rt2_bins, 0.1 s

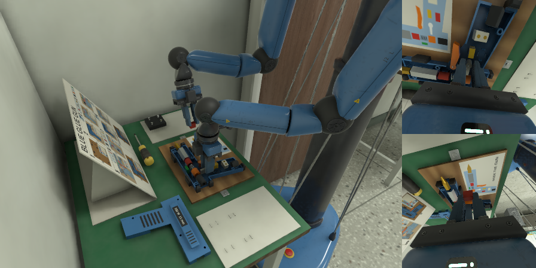R 416 -175 890, -4 40 -92, -99 -10 -1, 21. L 425 -12 816, 0 -1 -100, -11 99 -1, 18. Base. Camera 661 542 1432, -28 -73 -62, -93 37 -1

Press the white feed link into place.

0 128 128 128 128 128 128 225 128 128 128 128 128 128 206 128 128 128
